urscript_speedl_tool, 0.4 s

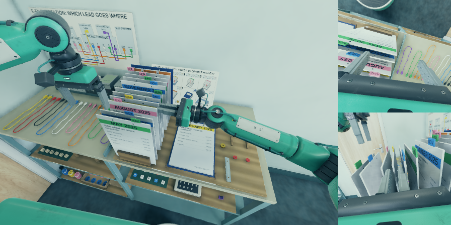R -34 375 405, -97 0 24, 24 0 97, 15. L -260 299 344, 0 100 0, -99 0 16, 110. Base. Camera 678, 0 70 71, 100 0 0

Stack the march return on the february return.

speedl(in_tool([0.000, 0.001, 0.038, 0.00, 0.00, 0.00]), a=5) # right
rq_move(220) # right
speedl(in_tool([0.000, 0.001, 0.000, 0.00, 0.00, 0.00]), a=5) # left
rq_move(0) # left
set_base([0.000, 0.000, 0.000])
